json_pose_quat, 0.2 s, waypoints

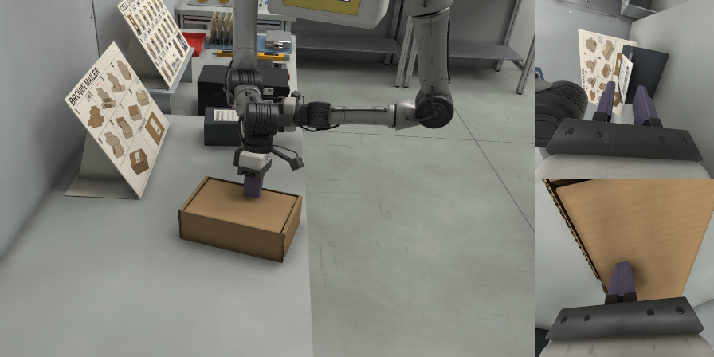R 502 -2 90, 21 1 -98, 97 8 21, 0. L 95 -145 83, 22 -97 -10, -4 10 -99, 30. Base. Camera 1438 373 762, -80 -29 -53, -37 93 5
{"right": {"position": [0.502, -0.002, 0.090], "rotation": [0.073, 0.674, 0.731, 0.076], "gripper": 0.000}, "left": {"position": [0.095, -0.145, 0.083], "rotation": [0.069, -0.090, 0.737, -0.666], "gripper": 0.030}, "base": [0.000, 0.000, 0.000]}

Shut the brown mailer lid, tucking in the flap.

{"right": {"position": [0.501, -0.003, 0.085], "rotation": [0.073, 0.674, 0.732, 0.075]}, "left": {"position": [0.104, -0.165, 0.077], "rotation": [0.068, -0.090, 0.738, -0.666]}}
